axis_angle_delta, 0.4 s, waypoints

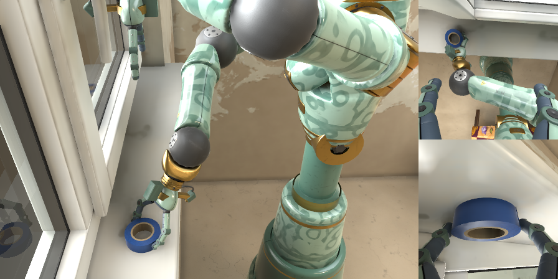R 396 253 15, 47 34 -81, -59 81 0, 59, tips 0 -37 96, 0 32 97. L 390 136 287, 0 0 -100, 0 -100 0, 83, tips 0 50 96, 0 -49 97. Camera 302 693 547, -3 -80 -60, -100 4 0

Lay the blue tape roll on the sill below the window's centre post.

right position: -0.3 -0.1 1.0; gripper: 8.3; thumb: 0.0 -1.3 0.0; index: 0.0 1.8 0.0
left position: 0.0 0.0 0.0; rotation: 0.73 -0.69 0.04 0.1
